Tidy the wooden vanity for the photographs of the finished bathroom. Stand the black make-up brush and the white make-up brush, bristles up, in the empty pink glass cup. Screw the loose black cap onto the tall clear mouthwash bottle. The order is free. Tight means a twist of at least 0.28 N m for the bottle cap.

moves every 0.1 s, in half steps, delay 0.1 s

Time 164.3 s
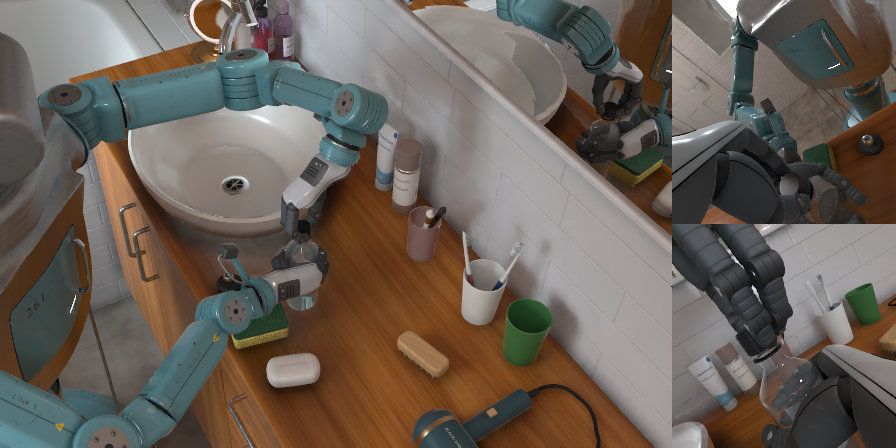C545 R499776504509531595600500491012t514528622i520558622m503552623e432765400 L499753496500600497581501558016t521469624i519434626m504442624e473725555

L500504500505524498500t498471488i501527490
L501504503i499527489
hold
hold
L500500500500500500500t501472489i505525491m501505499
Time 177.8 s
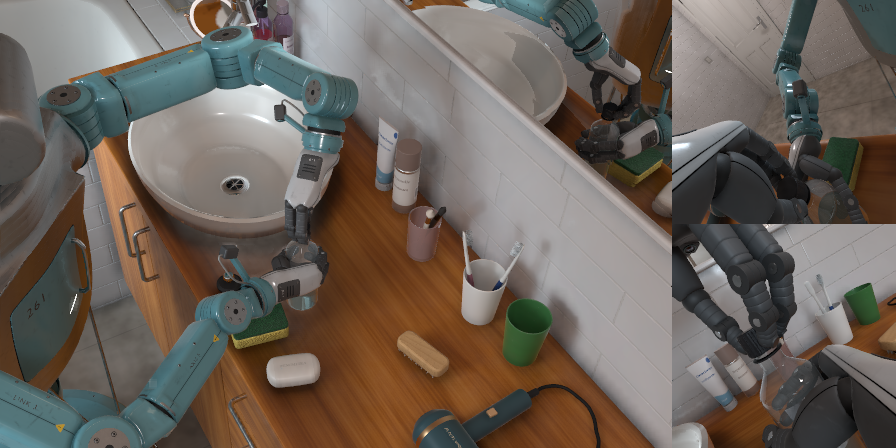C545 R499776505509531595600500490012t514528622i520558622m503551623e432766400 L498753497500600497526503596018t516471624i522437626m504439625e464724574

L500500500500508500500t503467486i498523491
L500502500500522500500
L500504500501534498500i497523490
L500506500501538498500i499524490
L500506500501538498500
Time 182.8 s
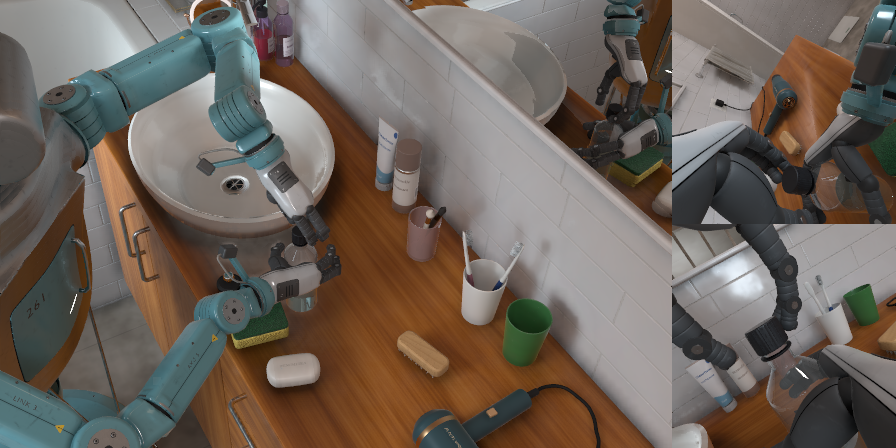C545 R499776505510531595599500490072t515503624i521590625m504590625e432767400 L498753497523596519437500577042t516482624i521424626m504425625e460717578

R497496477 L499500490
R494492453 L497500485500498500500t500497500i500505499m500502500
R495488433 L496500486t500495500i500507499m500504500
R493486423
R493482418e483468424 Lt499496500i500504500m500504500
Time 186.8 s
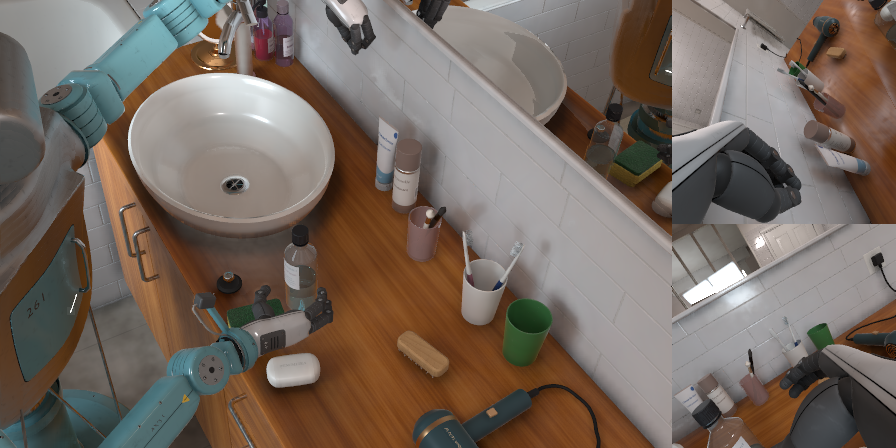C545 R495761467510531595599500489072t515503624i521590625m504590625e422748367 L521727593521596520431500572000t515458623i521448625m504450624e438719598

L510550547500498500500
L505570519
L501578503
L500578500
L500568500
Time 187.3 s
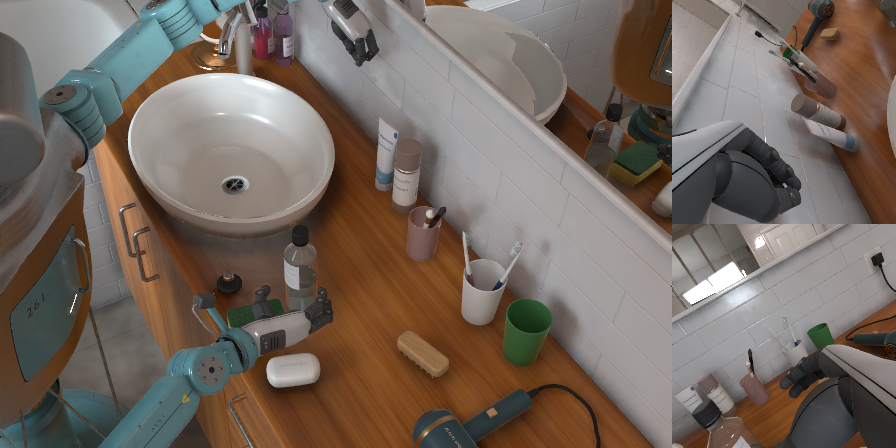C545 R495761467510531595599500489072t515503624i521590625m504590625e422748367 L523744599521596520430500571000t515458623i521448625m504450624e433723601

L500556500
L499536497t501498500
L498522499
L500510500t500503500i500496500m500495501
Lt500513501i501486501m500487501
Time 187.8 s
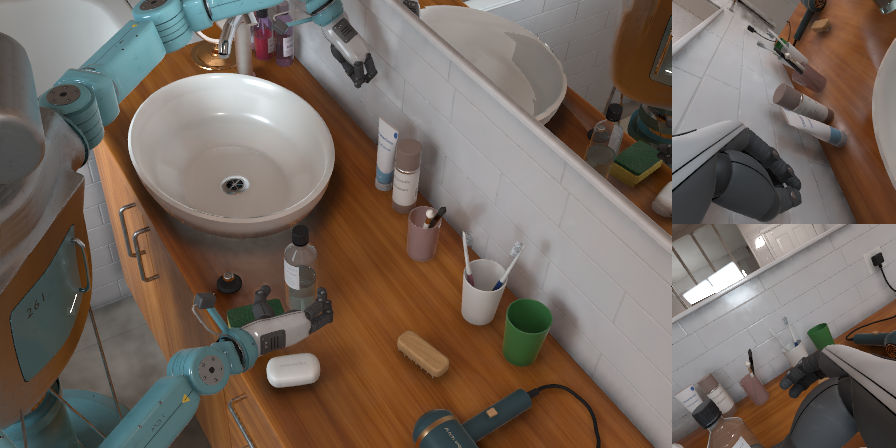C545 R495761467510531595599500490072t515503624i521590625m504590625e422748367 L522753599521596520430500571000t515459624i521448625m504450624e430725602

Lt500519501i500483501m500484501
Lt500517500i500483500m500482500
Lt500510500
hold
hold
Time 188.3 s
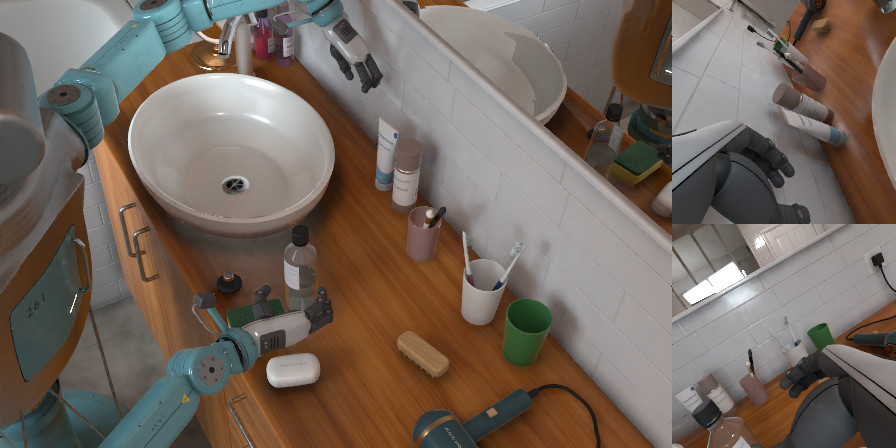C545 R495761467510531595599500489072t515503624i521590625m504590625e422748367 L523753599521596520430500571034t515477624i521429625m504429625e430725602

hold
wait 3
L492498470t500503500i500497500m500497500
L485494437
L479490412499500502500
L476490401
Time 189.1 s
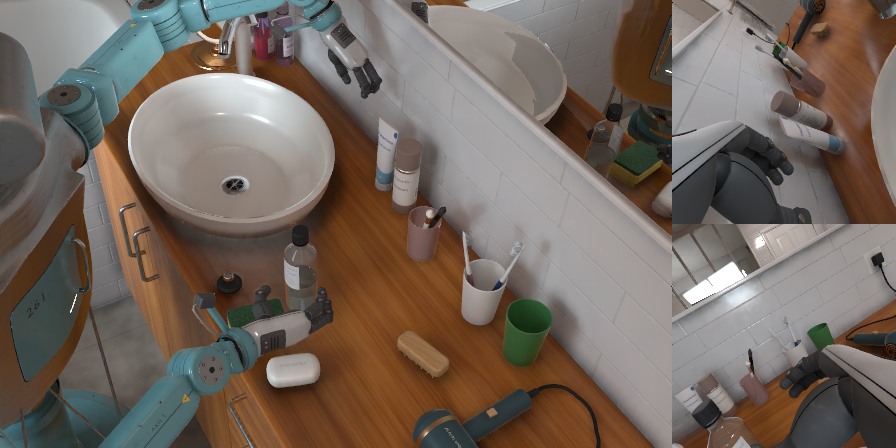C545 R495761467510531595599500490072t515503624i521590625m504590625e422748367 L521753593521596520430500571039t515480624i522426625m504426625e428725603

L474490396498500503500
L475490394496500502500
L475490394
L475490394496500502500
L475488394
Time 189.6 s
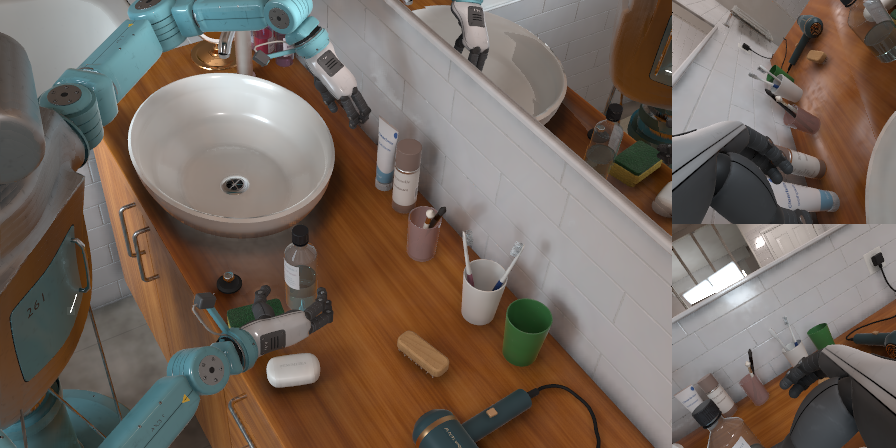C545 R495761467510531595599500490072t515503624i521590625m504590625e422748367 L515750566519596519430500571041t515481624i522425625m504425625e428724603

L475490394
L475490394497500501500
L474490396496500502500e549490475
L474490396498500503500e552484470
L475488394498500503500e558484462
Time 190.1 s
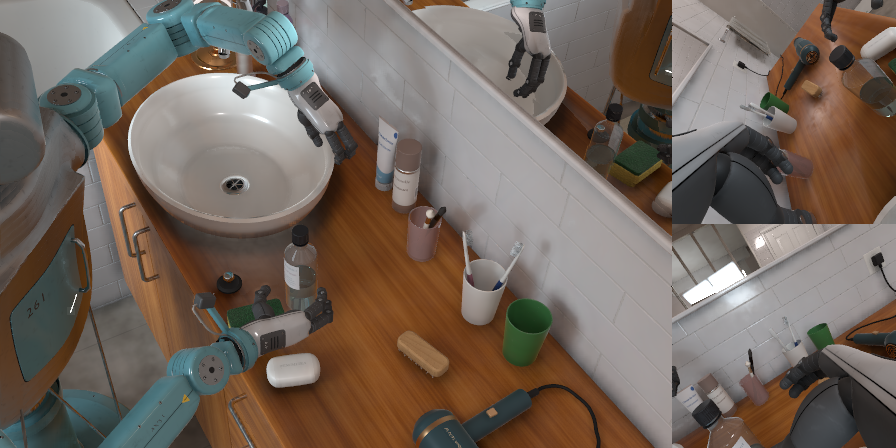C545 R495761467510531595599500489072t515503624i521590625m504590625e422748367 L508747538518597517430500571041t515481624i522425625m504425625e438724598

L475490394e563488453
L475490394
L475490394497500501500
L476488397496500502500
L479490412
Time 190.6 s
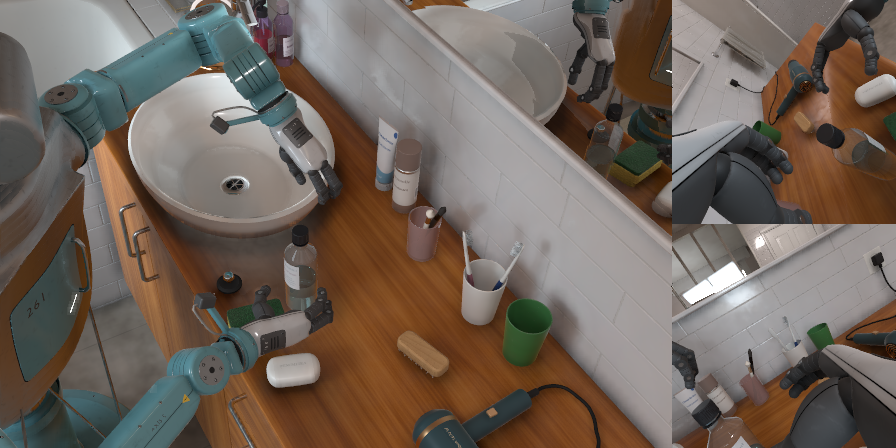C545 R495761467510531595599500489072t515503624i521590625m504590625e422748367 L501745510516597516430500571041t515481624i522425625m504425625e455720585

L483494433
L491498463
hold
L500500500
hold
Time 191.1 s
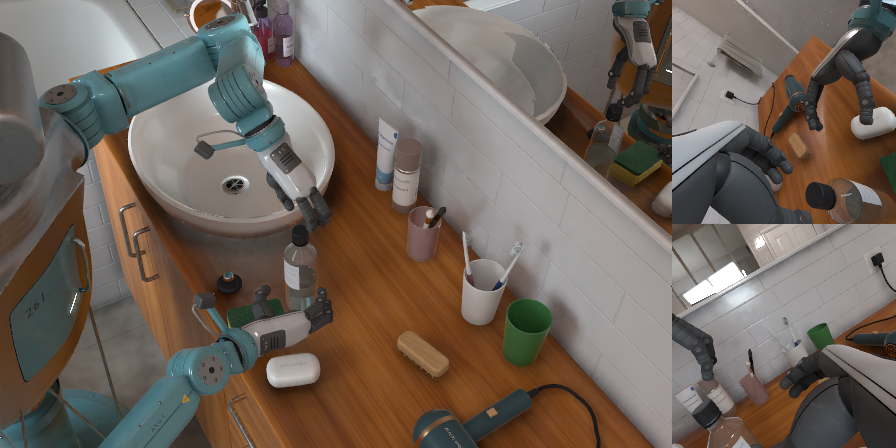C545 R495761467510531595599500489072t515503624i521590625m504590625e422748367 L498743495515598516429500571041t515481624i522425625m504425625e464717574

L500500500
L500514500t501496500i500505500m500504500
L500538500497500501500e494512510
L502552501t500499500i500501500m500501500
L500548500t500493499i499503500m500501500
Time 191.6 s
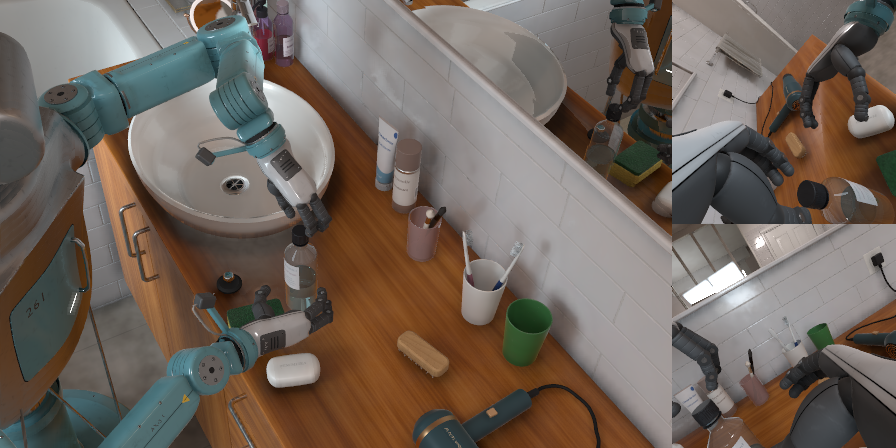C545 R495761467510531595599500489072t515503624i521590625m504590625e422748367 L498750495515598514430500571035t515478624i522429625m504428625e463720575

L500534500t500499500i500501500m500501500
Lt501493499i500505500m500502500
Lt500501500i501500500
L500500500i500499500
L500500500t500498500i500504500m500504500
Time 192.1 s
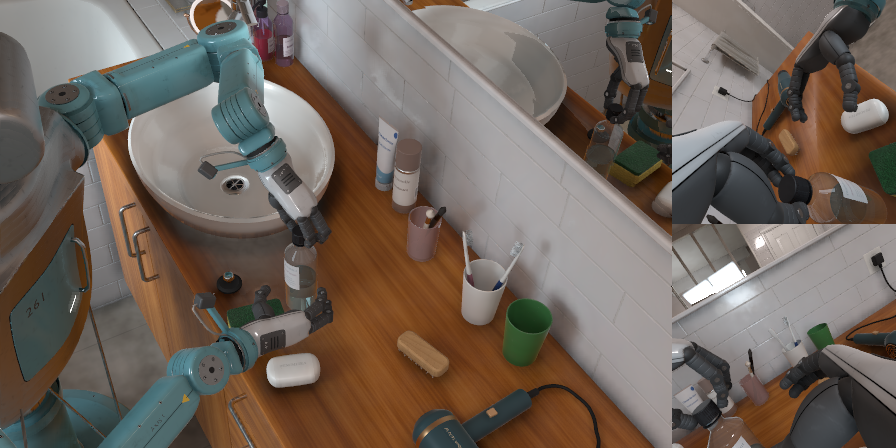C545 R495761467510531595599500489072t515503624i521590625m504590625e422748367 L498754495515598514430500571029t515474624i522431625m504429625e463722576

hold
Lm500504500
Lt500502500i500505500m500504500
Li499500500m500504500
Lm500505500
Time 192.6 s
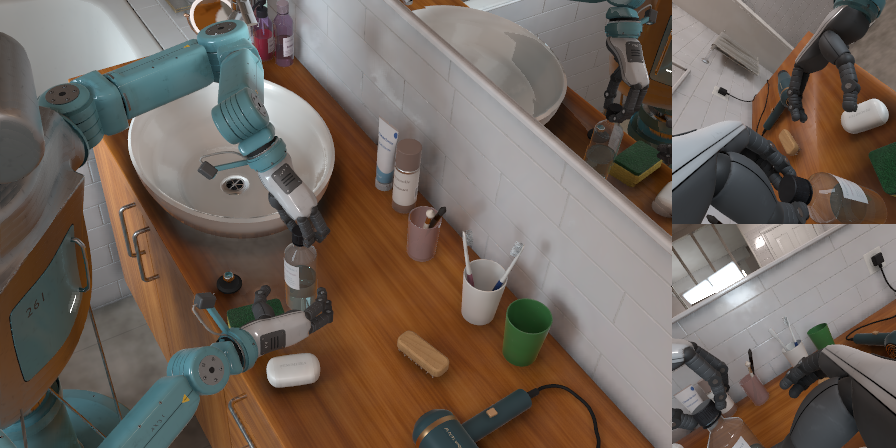C545 R495761467510531595599500490072t515503624i521590625m504590625e422748367 L498754495515598514430500571025t515475624i521435626m504436625e463722576

Lm500505500
Lm500505500
Lm500505500
Li501500500m500505500
Lm500505500
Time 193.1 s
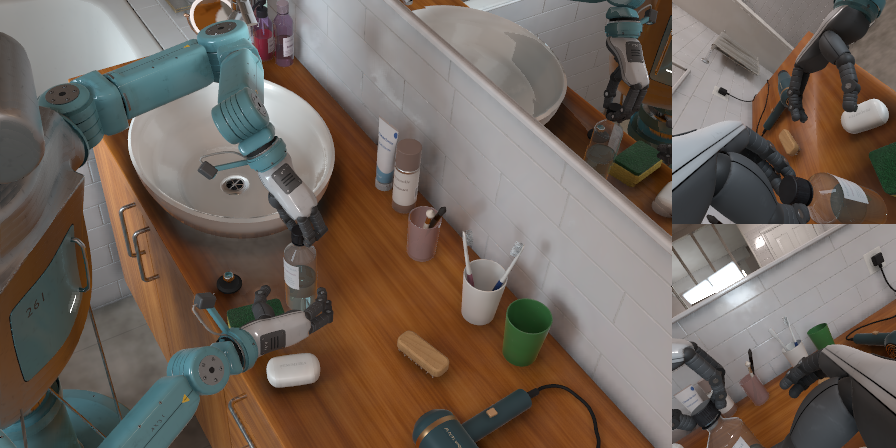C545 R495761467510531595599500489072t515503624i521590625m504590625e422748367 L498754495515598514430500571023t515476624i521434626m504442625e463722576

Lm500503500
Lt500493499i500505499m501501499
Lt501488498i499508498m501502498
L499492502
L501478503t501489498i499507498m500505498
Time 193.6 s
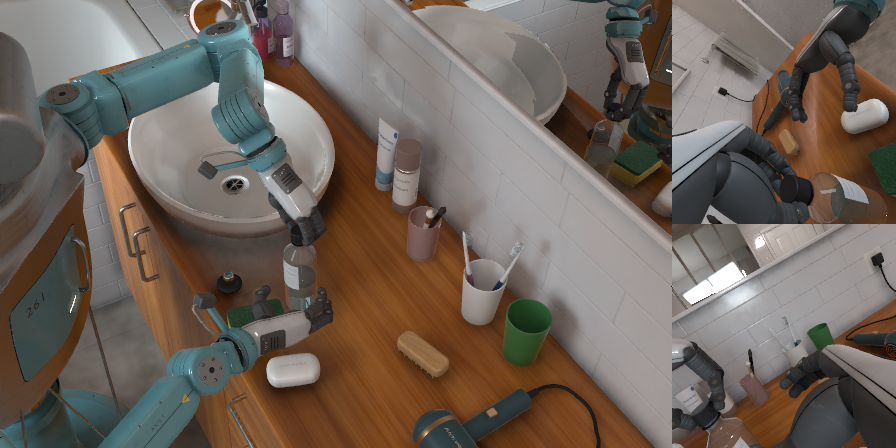C545 R495761467510531595599500489072t515503624i521590625m504590625e422748367 L498754495515598514430500571019t516473624i521436625m504443625e463722576

L502466505t501487497i500509498m500506498
L502464505t501485496i500511497
L502470505t501484495m500506497
L501482503t501481494i499512495
Lt501479494i499514495m500506497
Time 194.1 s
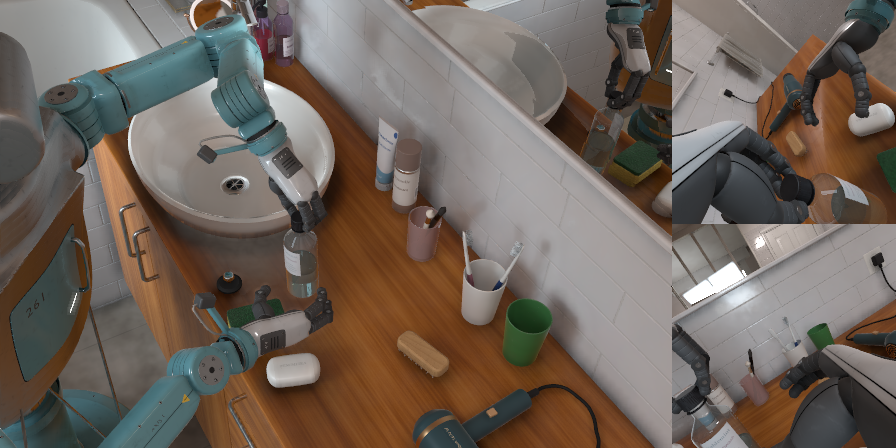C545 R495761467510531595599500489072t515503624i521590625m504590625e422748367 L498746496515598514430500571016t516472624i521437625m504445625e462719576

Lt501479493i499515494
Lt502478493i499517495m501507497
L499496502
L504482518
L508462534
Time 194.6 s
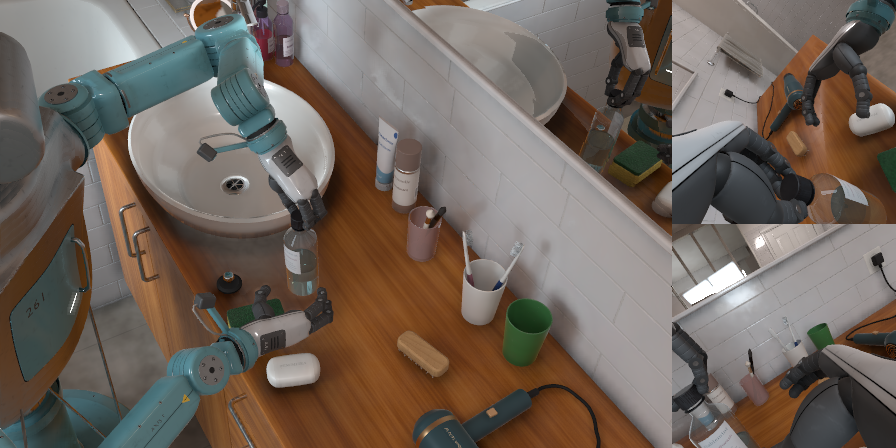C545 R495761467510531595599500490072t515503624i521590625m504590625e422748367 L498745498515598514430500571015t515472624i521437626m504446625e462719577

L513446551500502500500
L514440561
L516442569
L518450574502502501500
L519462580
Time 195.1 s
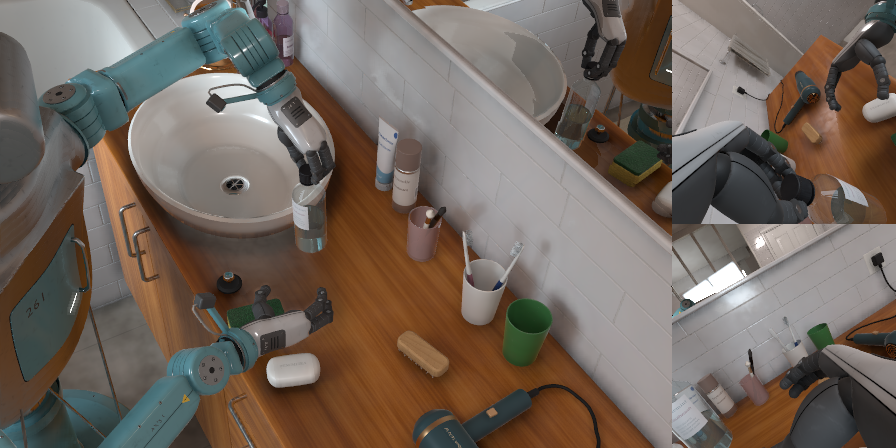C545 R495761467510531595599500490072t515503624i521590625m504590625e422748367 L502732512515598514430500572015t515472624i521437626m504446625e456716583

L519474584e463500537
L520486587e458504538
L521494588500502500500
L521496588
L520498590
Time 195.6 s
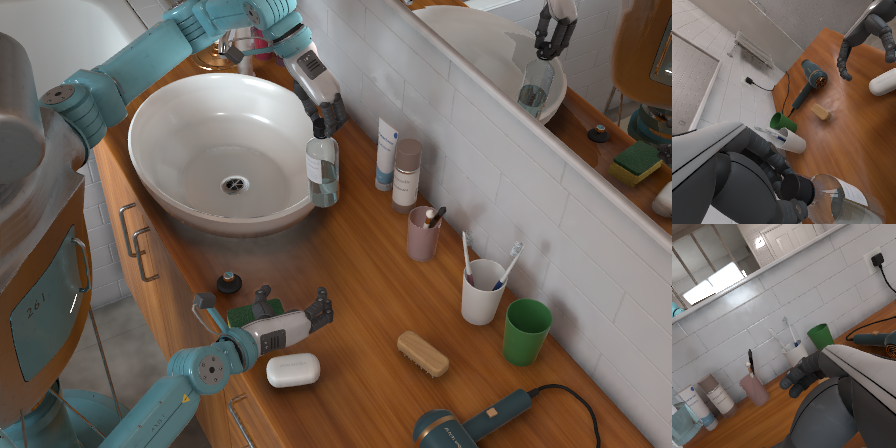C545 R495760467510531595599500489072t515503624i521590625m504590625e422748367 L507727537515598514432500573015t515472624i521437626m504446625e445718593

L521498588
L521498588
L519498589
L519498589501502498500
L521498588
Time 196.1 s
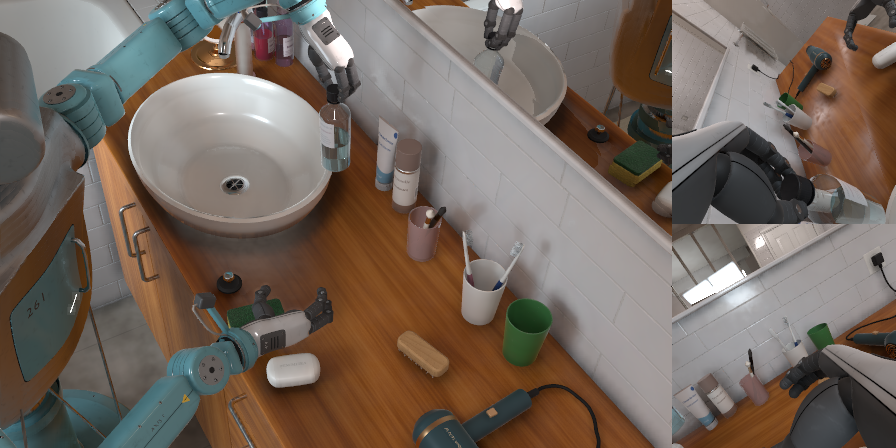C545 R495761467510531595599500489072t515503624i521590625m504590625e422748367 L513727561515598514432500573015t515472624i521437626m504446625e438720598

L521498588
L521498588502500501500
L521498588
L520496587
L520498587501502498500e517486491
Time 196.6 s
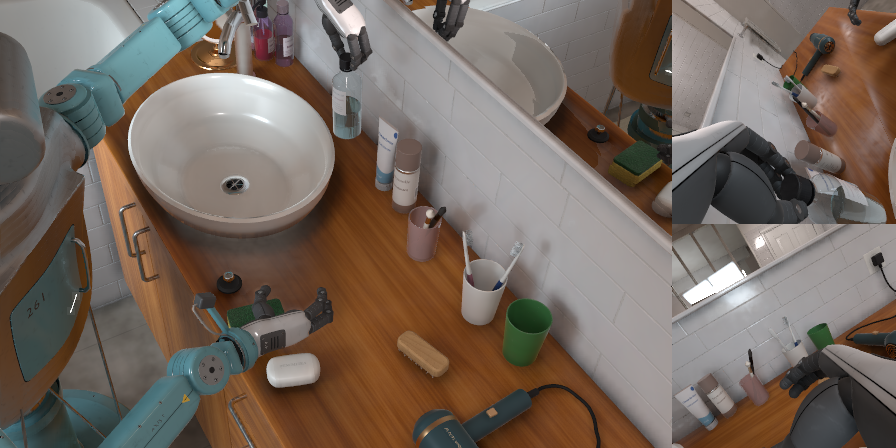C545 R495761467510531595599500489072t515503624i521590625m504590625e422748367 L518727582515598514433500574015t515472624i521437626m504446625e439720598

L520508583t502477493m500506498e519486488
Re500498500 L518520574e517488487
L512548548502500501500e502508501
L506568522e480522514
L501578507
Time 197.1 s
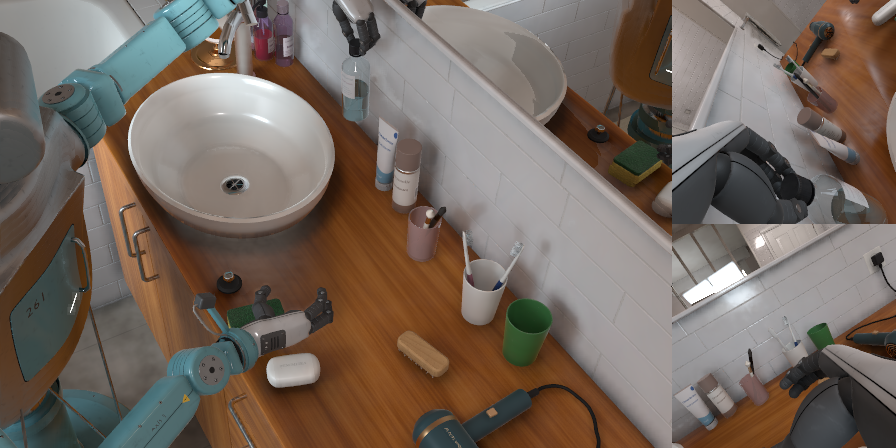C545 R495761467510531595599500489072t515503624i521590625m504590625e422748367 L522736600515598514434500575015t515471624i521437626m504446625e441720596

L499578502
L498570499
L498556499
L498536499
L500522500t501483495i500513495m500504498
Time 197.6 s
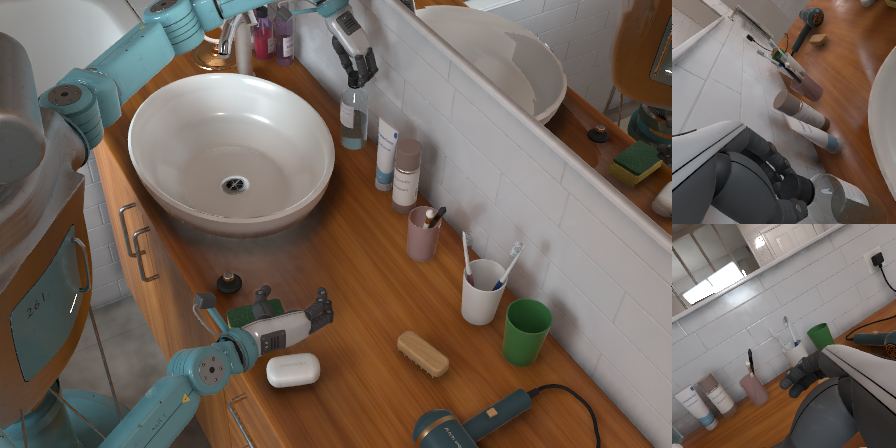C545 R495761467510531595599500489072t515503624i521590625m504590625e422748367 L522753600515598514433500575015t515471624i521437626m504446625e435724600

L500510500t500494499i500505499m500501500
L500504500t500501500i500499500m500499500
Lt500501500i499498500m500499500
Lt500501500i499498500m500498500
Lt500501500i500498500m500498500
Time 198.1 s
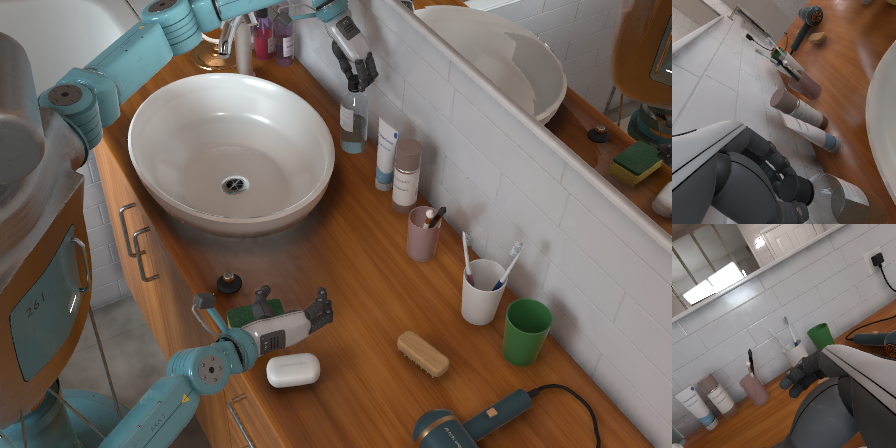C545 R495761467510531595599500489072t515503624i521590625m504590625e422748367 L522754600516598514433500575020t515474624i521434626m504444626e434725600

Lt501505500i500495500m500492500
Lt501509500i500492500m500486499
Lt500507500i500494500m500486500
Lm500490500
Lt499500500i500500499
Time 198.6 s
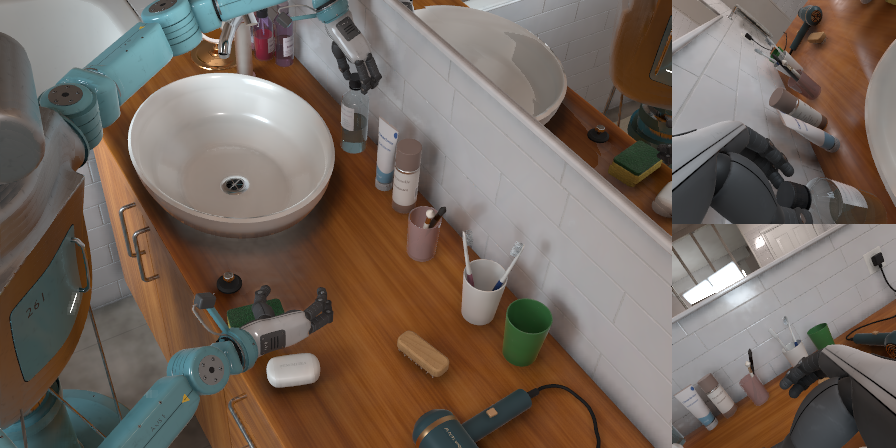C545 R495761467510531595599500490072t515503624i521590625m504590625e422748367 L522754600515598514433500575038t515482624i521427626m504429625e434725600

Lt500498500
Lt500497500
hold
hold
L496478502t500502500i500497501m500497500
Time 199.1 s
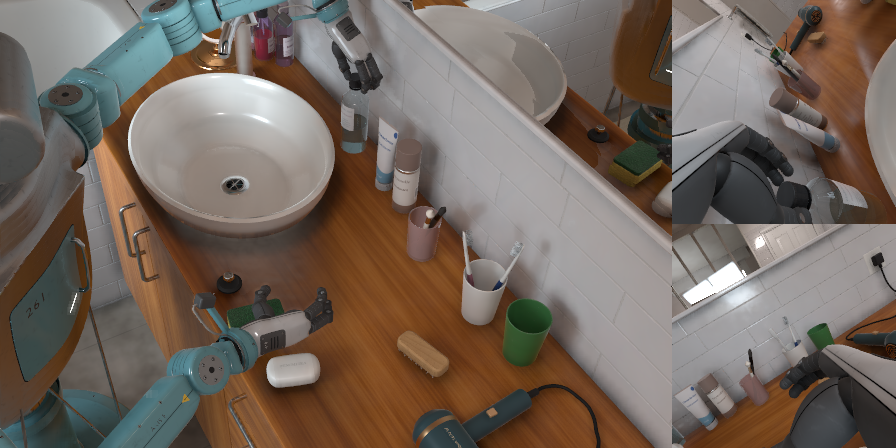C545 R495761467510531595599500489072t515503624i521590625m504590625e422748367 L522754600515598514433500575036t515479624i521428625m504428626e434725600

L492454502
L476434489
L457428474i500499500
L439428458t500501500
L430436449
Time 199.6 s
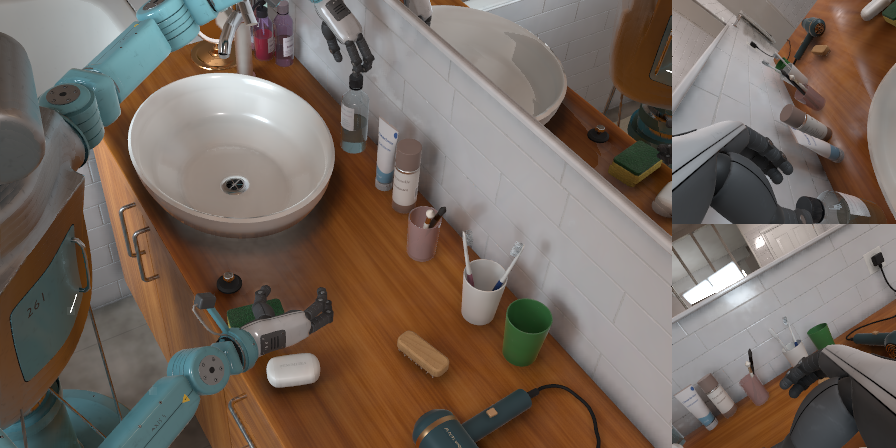C545 R495761467510530595599500490072t515503624i521590625m504590625e422748367 L514738595516598514433500575041t515481624i521425626m504425626e430723602

L437448453
L452460463
L472478480
hold
hold
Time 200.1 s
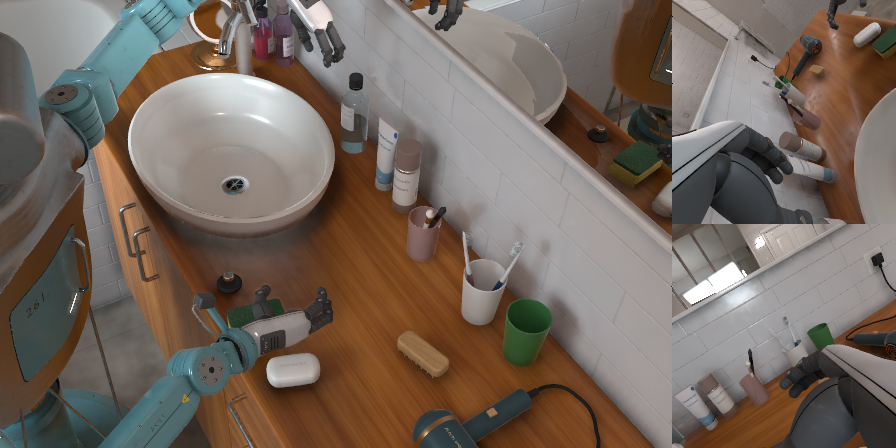C545 R495761467510531595599500490072t515503624i521590625m504590625e422748367 L503729587516598514433500575042t515482624i521425626m504425626e425722604

hold
hold
hold
hold
hold
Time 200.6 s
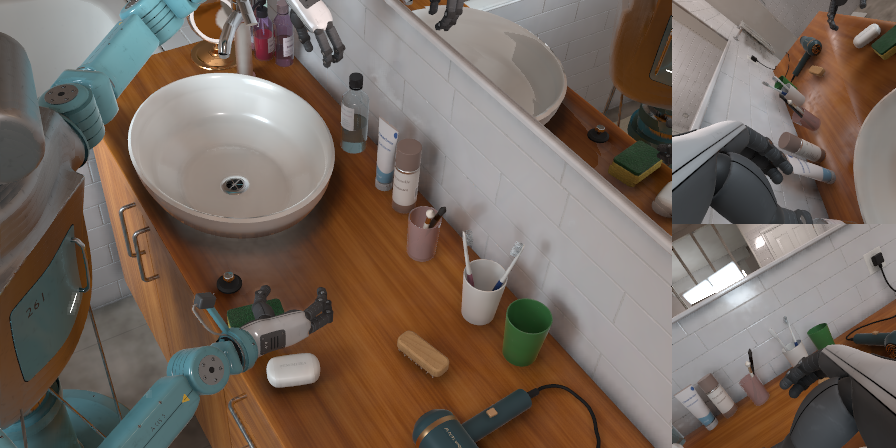C545 R495761467510531595599500490072t515503624i521590625m504590625e422748367 L503730587515598514433500575042t515482624i521425626m504425626e425722604

hold
hold
hold
hold
hold
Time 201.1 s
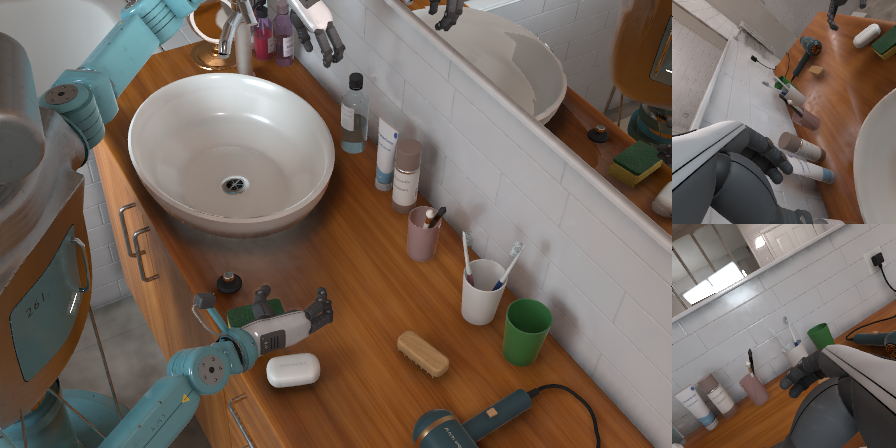C545 R495761467510531595599500490072t515503624i521590625m504590625e422748367 L503730587515598514433500575042t515482624i521425626m504425626e425722604

done
